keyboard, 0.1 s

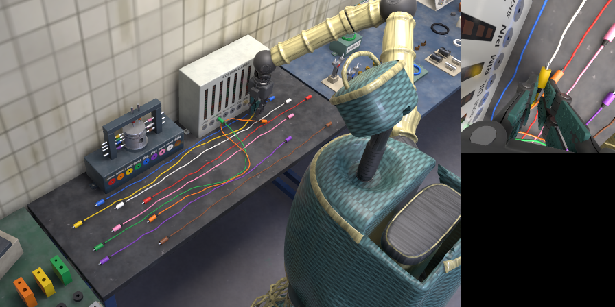R 201 1419 1511, -3 100 -3, 81 1 -59, 12. Base. Camera 2312, 5 74 67, 100 -7 0

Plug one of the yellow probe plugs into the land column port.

> a14 r5 s16 q8 x12
